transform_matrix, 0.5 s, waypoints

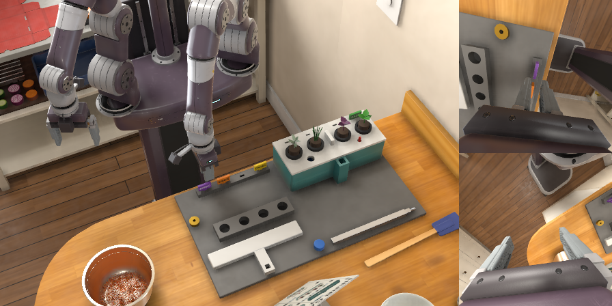R 182 -335 261, 0 0 -100, 42 91 0, 94. L 314 -23 100, 0 3 -100, -100 0 0, 21. Base. Camera 1378 -324 1519, -60 21 -77, 38 92 -5
right matrix: -0.908 0.419 0.002 0.182 0.419 0.908 -0.005 -0.335 -0.004 -0.004 -1.000 0.261; gripper: 0.094
left matrix: 0.002 -1.000 -0.002 0.314 -1.000 -0.002 0.029 -0.023 -0.029 0.002 -1.000 0.100; gripper: 0.021
base: 0.000 0.000 0.000

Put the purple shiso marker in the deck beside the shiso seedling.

right matrix: -0.908 0.419 0.002 0.182 0.419 0.908 -0.003 -0.335 -0.003 -0.002 -1.000 0.261
left matrix: 0.003 -1.000 -0.002 0.315 -1.000 -0.003 0.012 -0.037 -0.012 0.002 -1.000 0.087
